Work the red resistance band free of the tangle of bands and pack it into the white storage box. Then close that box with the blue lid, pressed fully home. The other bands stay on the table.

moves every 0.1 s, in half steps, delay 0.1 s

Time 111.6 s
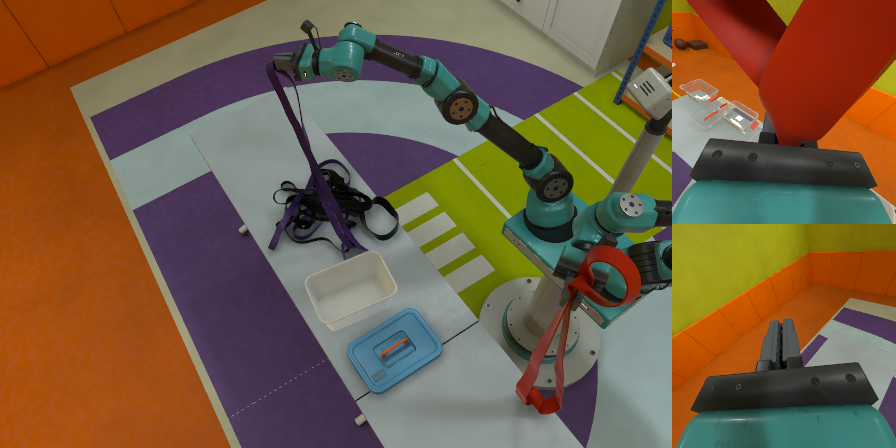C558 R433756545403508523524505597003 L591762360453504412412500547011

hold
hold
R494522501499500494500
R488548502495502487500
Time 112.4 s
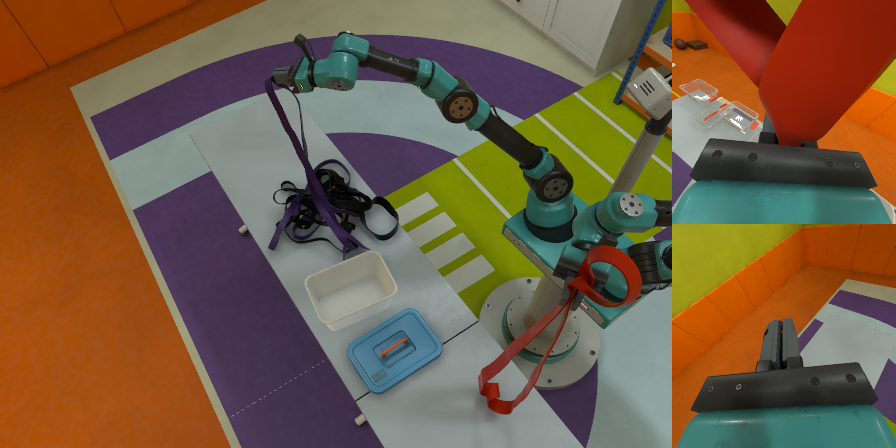C558 R429773545406523526528504596003 L591763360453503412412500547011

R483588508493506477500
R482586504495506476500
R484586503496504478500
R484586503494506479500
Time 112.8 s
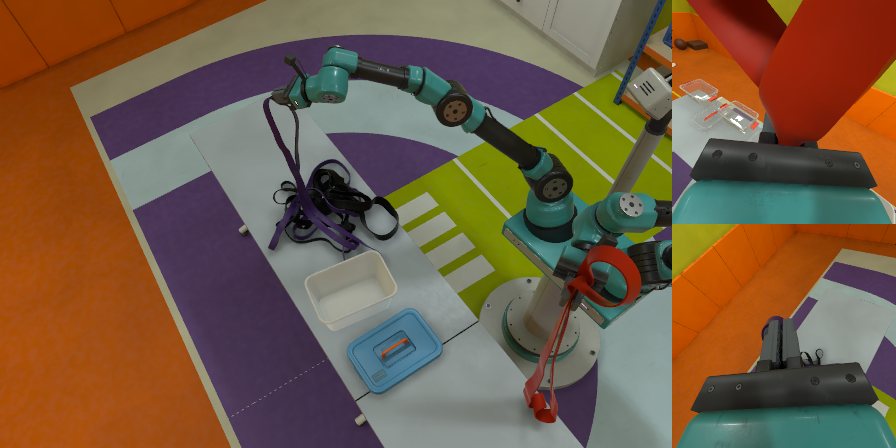C558 R425793546413540528532504595003 L591763360453504412412500547011

R485586505493506477500
R486588503495506476500
R489588504495506476500
R490588502495508476500
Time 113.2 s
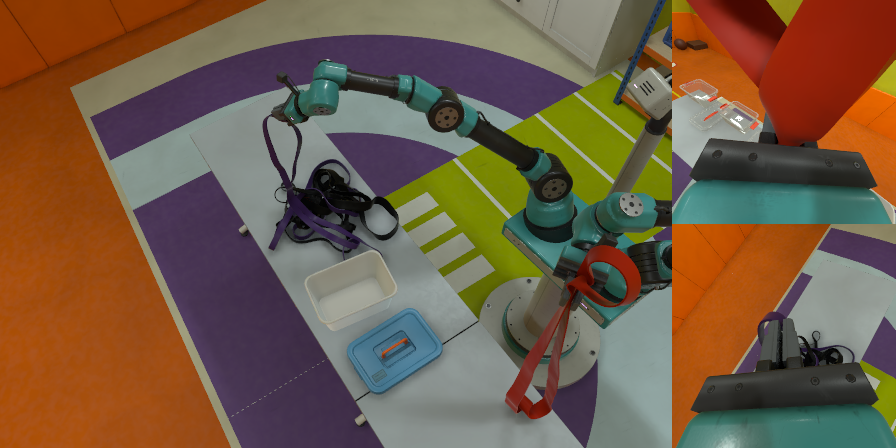C558 R422812547422555529536502593003 L591762360453503412412500547011

R493584504496508478500
R494582501496506480500
R494578501495504485500
R494574501496504489500
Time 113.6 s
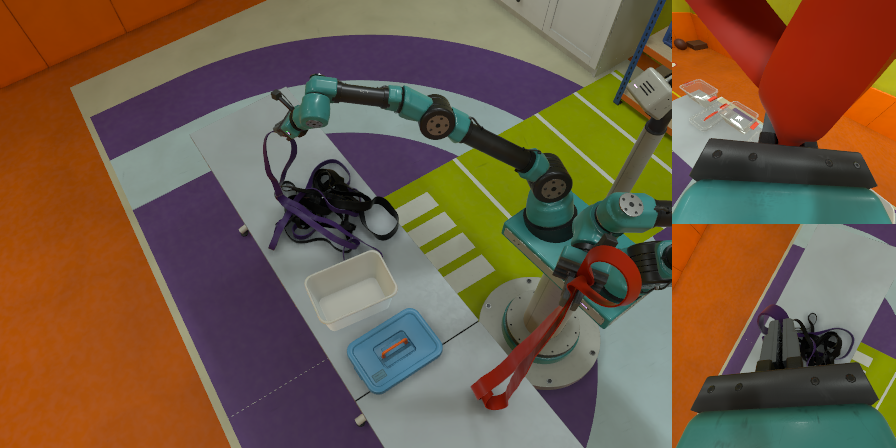C558 R420831548433568530540500592003 L591763360453503412412500547011

R496574503496504491500
R498574500496504493500
R498572500496502493500
R500572500496502491500
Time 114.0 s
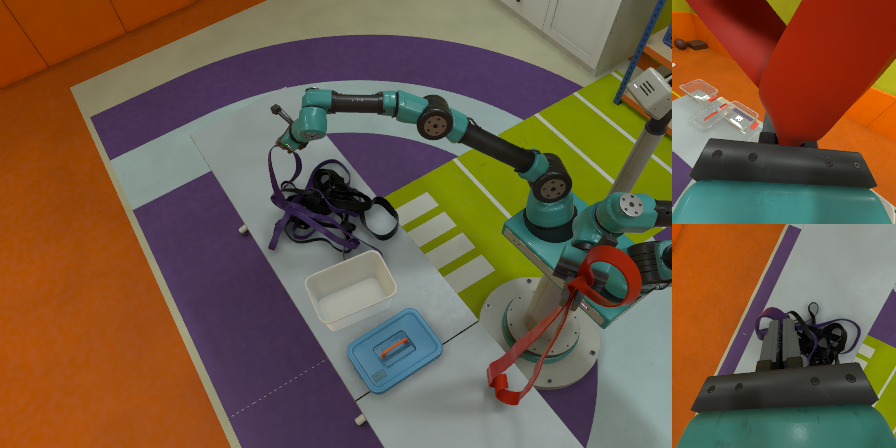C558 R419847548438573529542500591003 L591763360453504412412500547011

R500574500496504491500
R500572498496504491500
R502574498496504491500
R502572500496504491500
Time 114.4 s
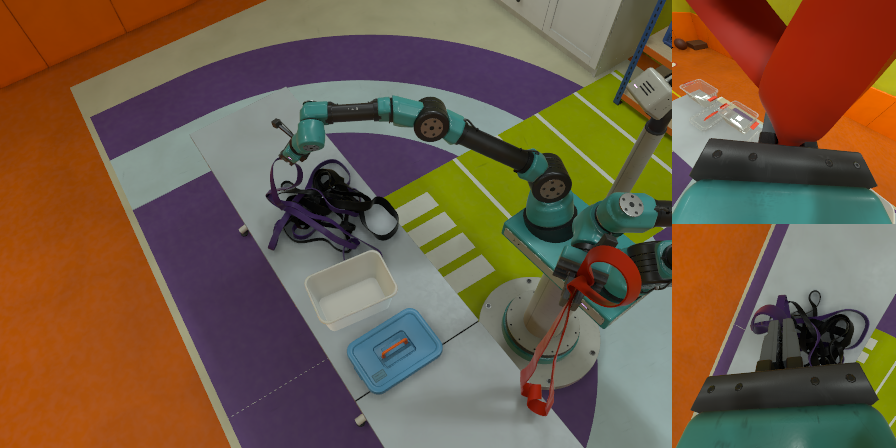C558 R419864548443578527543500590003 L591762360453504412412500547011

R502574502496504491500
R500574500496504493500
R502574498496502493500
R502574500496504491500
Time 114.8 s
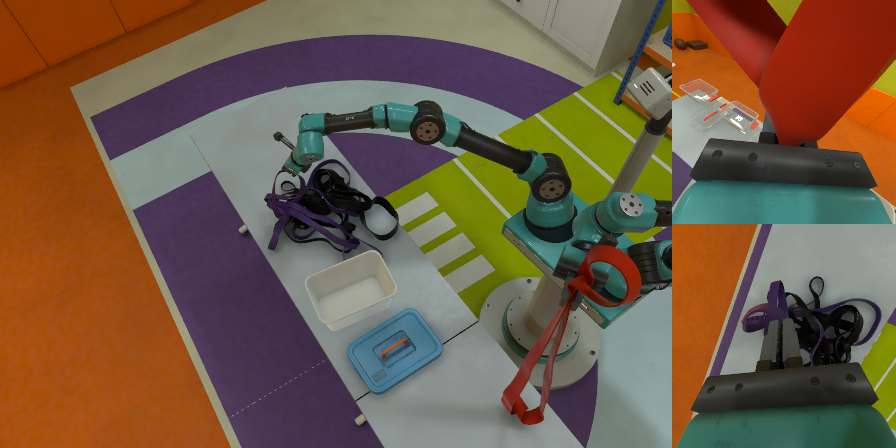C558 R420880548449582525544500590003 L591763360453503412412500547011

R502572500496504491500
R500574500496504491500
R502572500496504491500
R502574500496504491500
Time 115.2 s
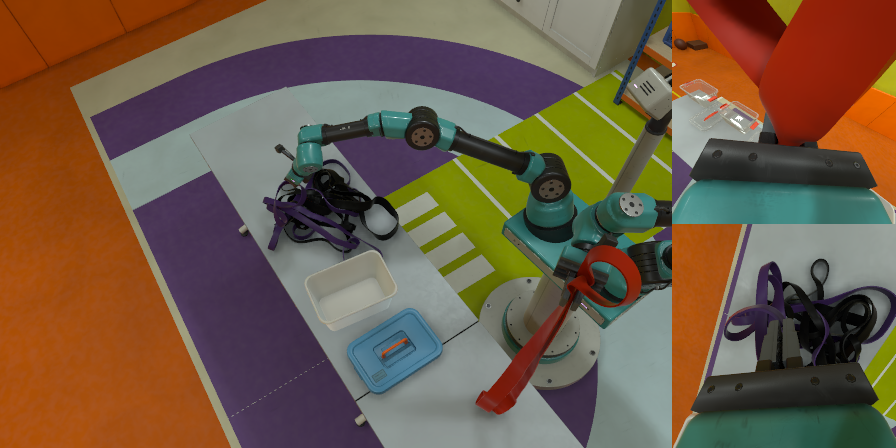C558 R420897548455586523546500589003 L591762360453503412412500547011

R502572498496504493500
R500572500496504493500
R502562500496504493500
R502548500496504493500
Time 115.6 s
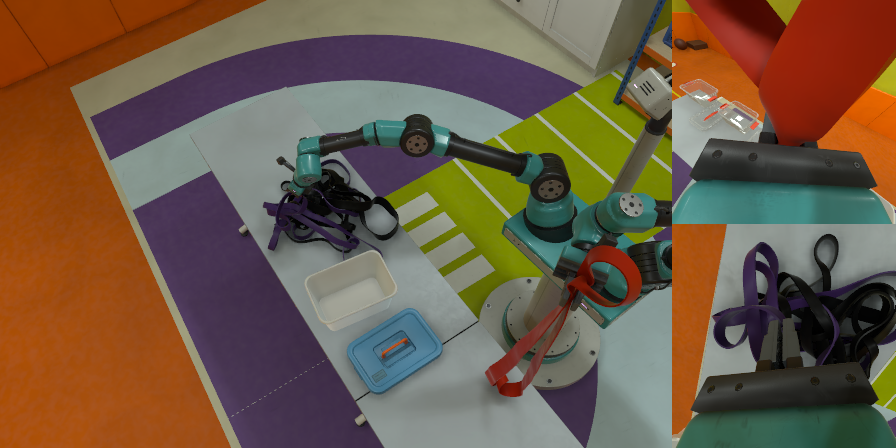C558 R420912547461589521548500588003 L591763360453504412412500547011

R500526500
R500510500500502500540
R500500500500502500540
R500500500500502500540
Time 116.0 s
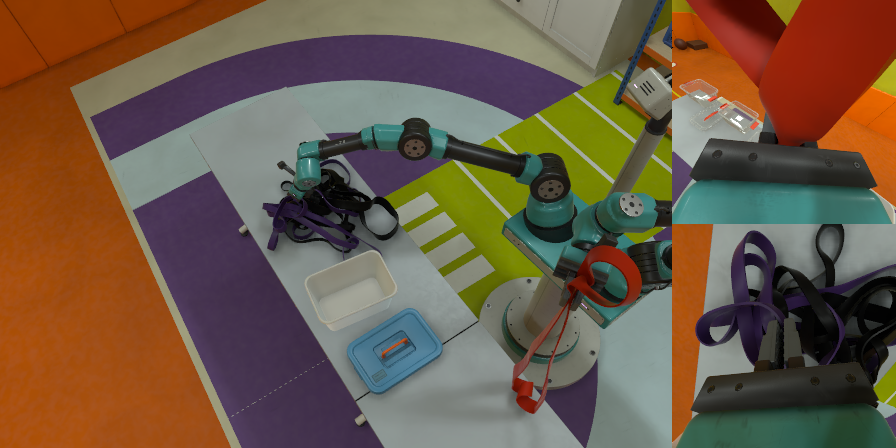C558 R420918547463591521548500588010 L591762360453504412412500547011

R500500500500500500540
R500498500500500500540
R500500500500500500532
hold
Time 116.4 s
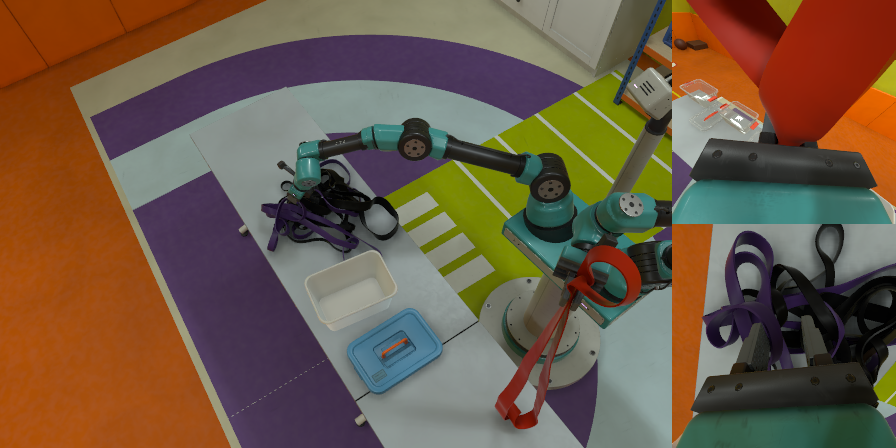C558 R420917547463591521549500587046 L591762360453503412412500547011

hold
hold
hold
hold
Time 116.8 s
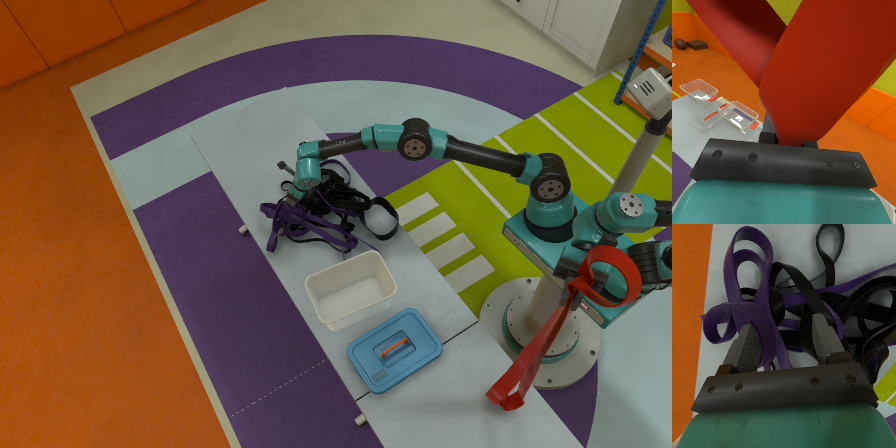C558 R420918547463591521549500587065 L591763360453503412412500547011

hold
hold
hold
R502496500
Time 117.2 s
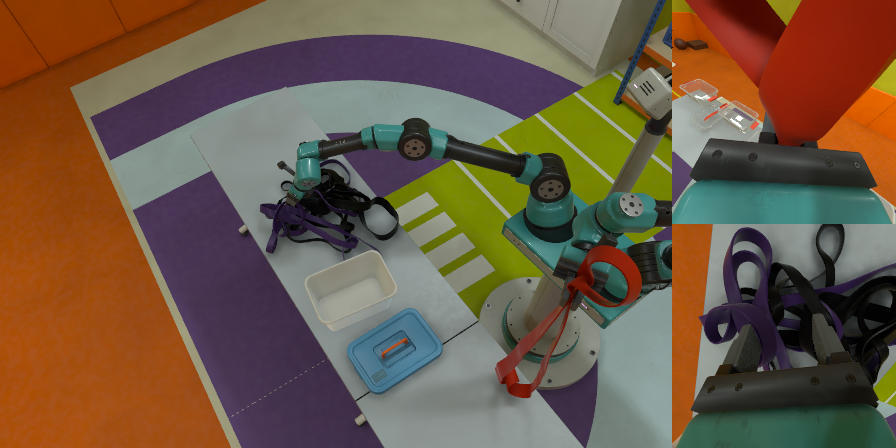C558 R420918547463591521549500587065 L591763360453504412412500547011

R507478496
R511458492500498502500
R516444490503498504500
R518438490503498505500
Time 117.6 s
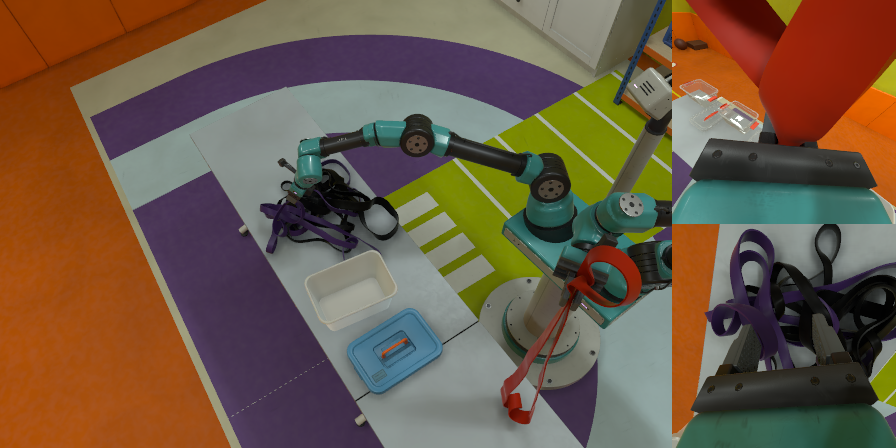C558 R422911546462590521548500588065 L591762360453503412412500547011

R520432490501496506500
R520432490501496504500
R520432488503496504500
R520434488503498504500
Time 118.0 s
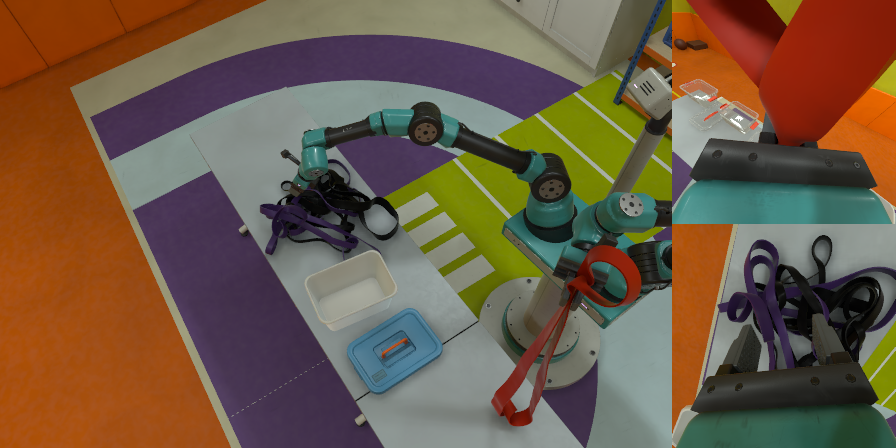C558 R426896544458588521546500589065 L591762360453503412412500547011

R517442492503498504500
R513454493
R507476494
hold
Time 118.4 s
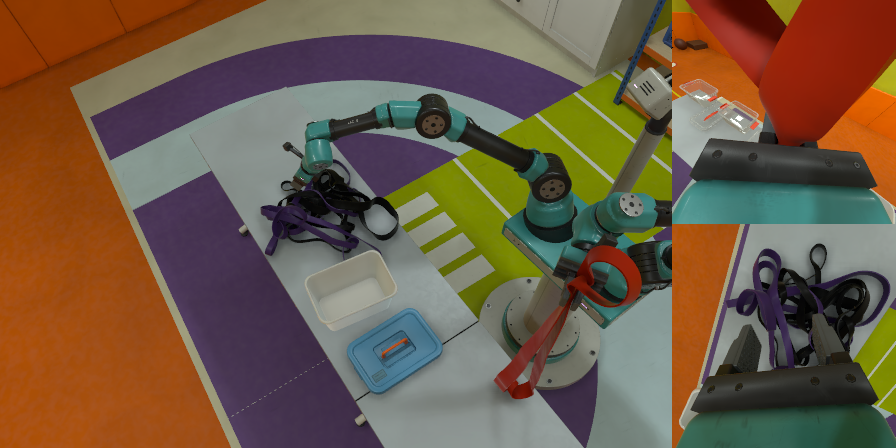C558 R430885542456587522544500590065 L591763360453504412412500547011

R500500500
R500500502500500502500
hold
R500500500
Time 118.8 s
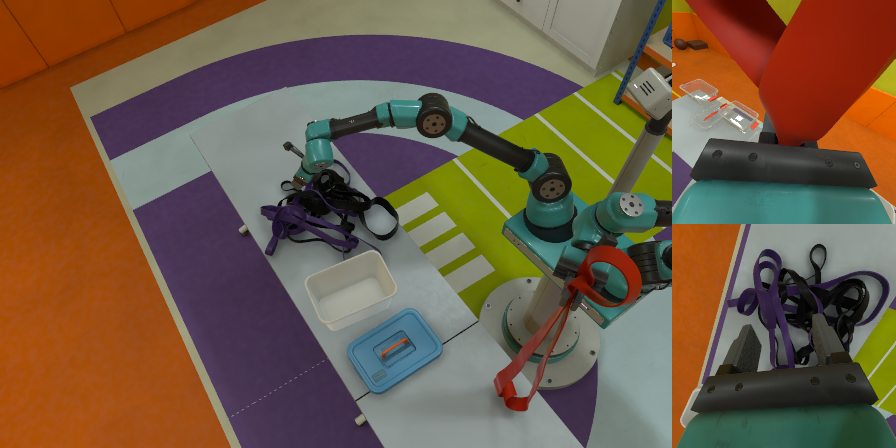C558 R430885542455586522544500590065 L591762360453504412412500547011

hold
R500500500
hold
hold
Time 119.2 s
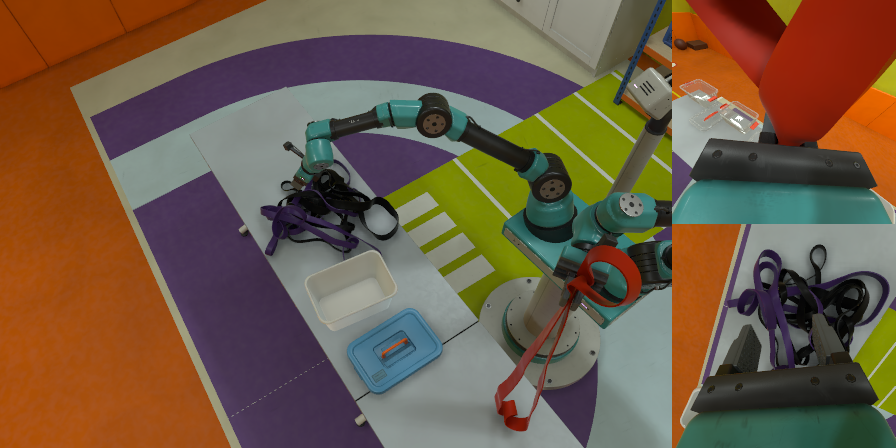C558 R430885542455586522544500590065 L591762360453503412412500547011

hold
hold
hold
hold
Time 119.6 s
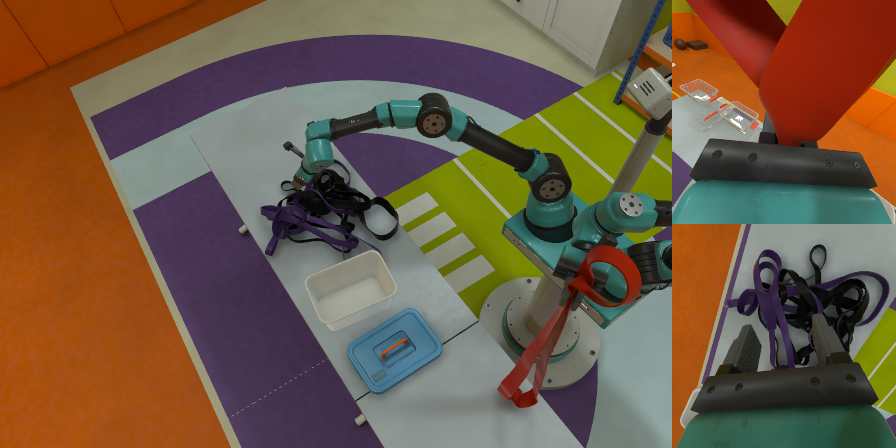C558 R430885542455586522544500590065 L591763360453504412412500547011

hold
hold
hold
R487518495500496502523
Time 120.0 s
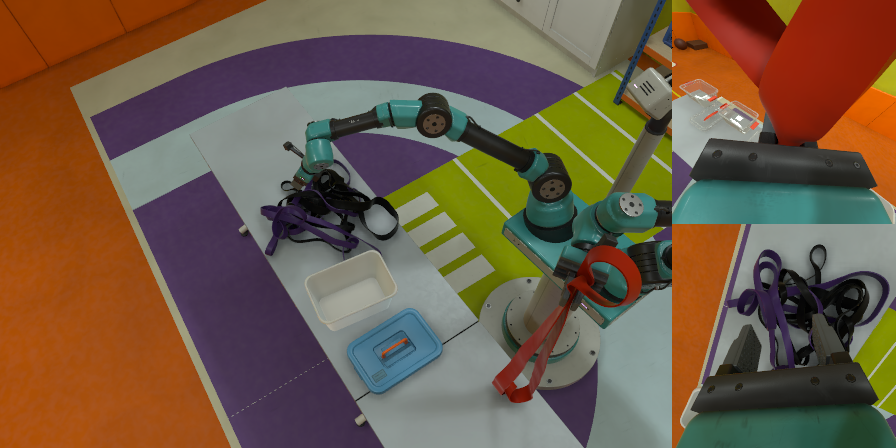C558 R430885542455586522544500590065 L591762360453504412412500547011

R473538489501494504500
R458560482504490507500
R447570478504488511500
R444580475504486511500
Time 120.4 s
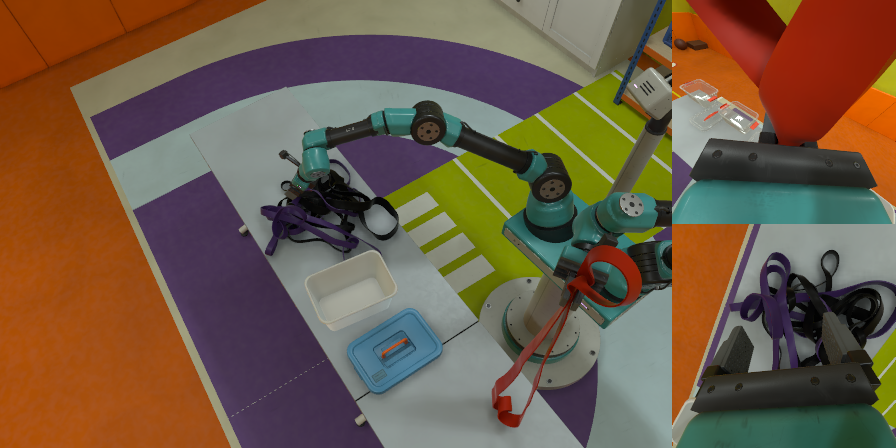C558 R423895539450584521539500592088 L591762360453503412412500547011

R444580475505486513500
R446580476505486513500
R453578481502488512500
R465566487502490508500
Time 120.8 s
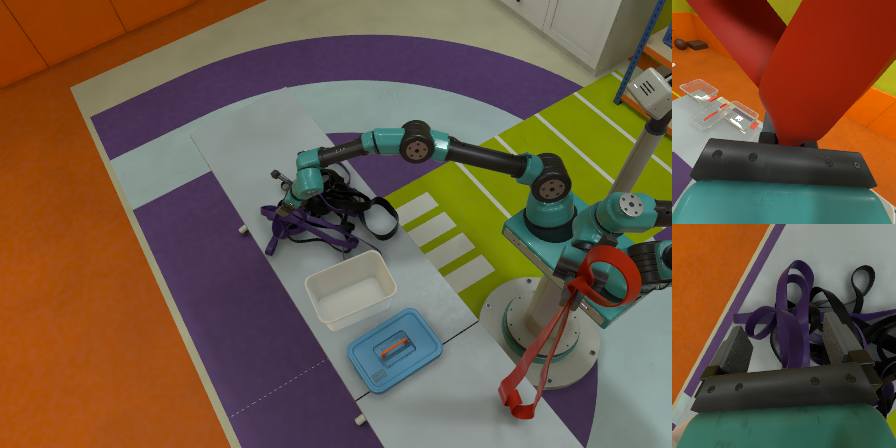C558 R411912534441579518529500596088 L591763360453503412412500547011

R476556491501494506500
R485548495
R487548499
R490548500
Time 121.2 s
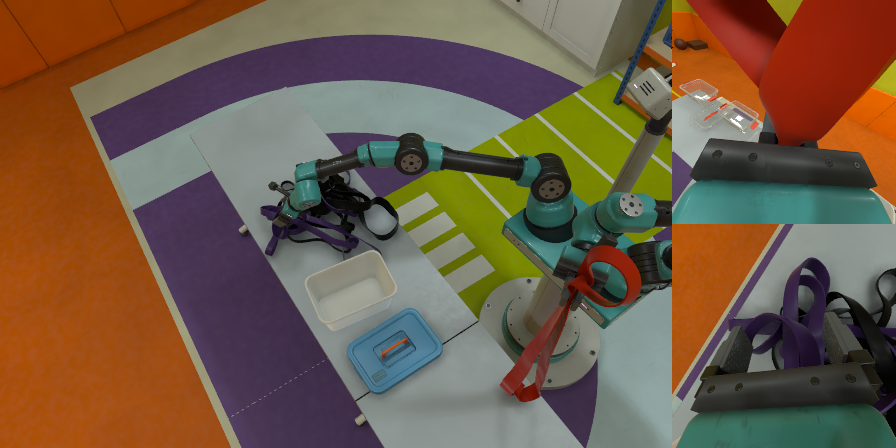C558 R406925532438577516526500597088 L591762360453504412412500547011

R494550501
R494550501
R494550501
R494546501
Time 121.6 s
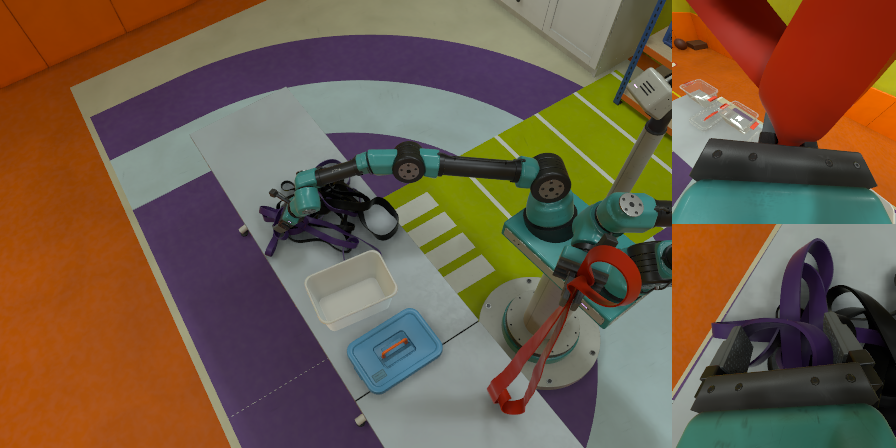C558 R404935532438577516526500597088 L591762360453504412412500547011

R494540501
R498530500
hold
hold
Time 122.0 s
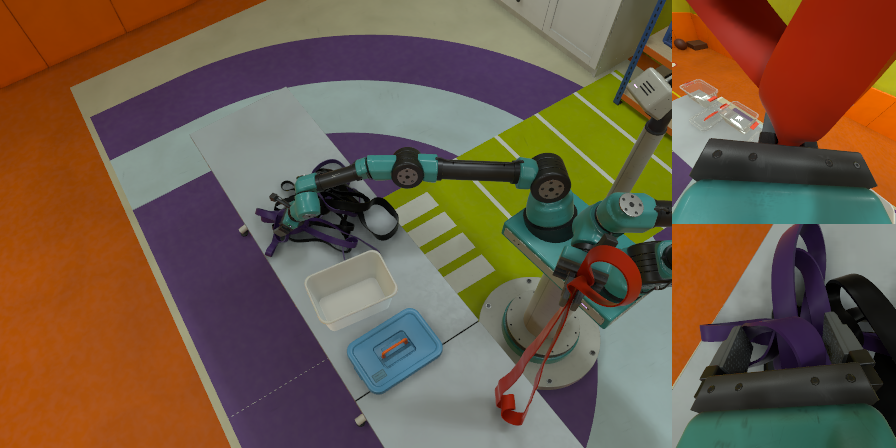C558 R403941533438576517526499597088 L591762360453503412412500547011

hold
hold
hold
hold
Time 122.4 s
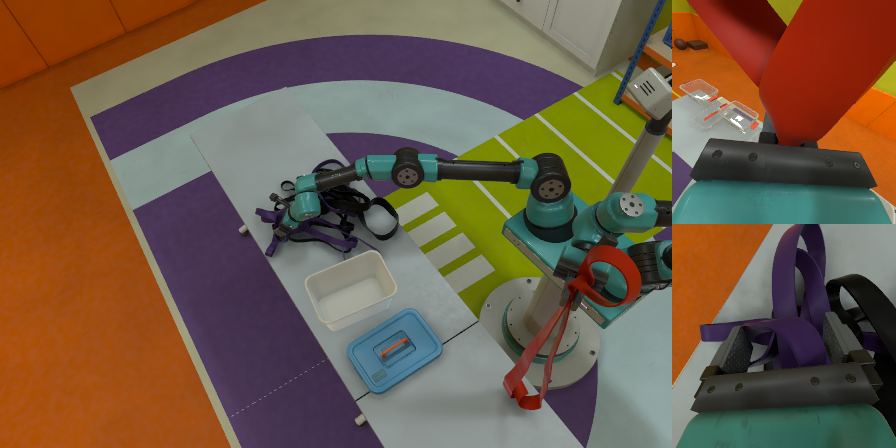C558 R403941533438576517526499597088 L591762360453504412412500547011

R500512500
hold
hold
hold
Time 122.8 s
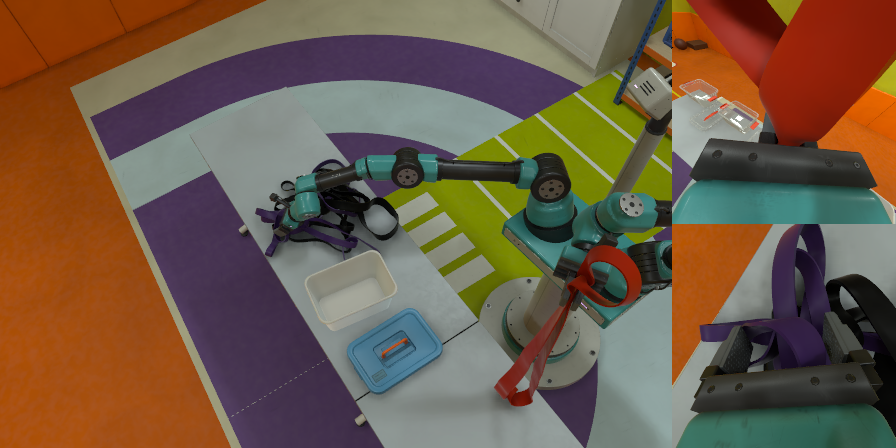C558 R403941533438576517526499597088 L591762360453504412412500547011

hold
R500512500498500498490
R500512500498500498490
R500512500498500500490
